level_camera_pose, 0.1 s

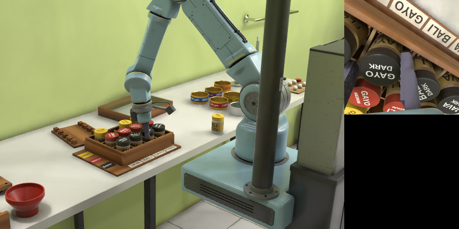R -74 623 1470, 14 99 0, 5 0 -100, 55. Base. Camera 1453, 1 35 94, 100 -1 0
R481656617514599500505500400055 B500500500

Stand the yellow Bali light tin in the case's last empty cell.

R482652617514599501505500400055
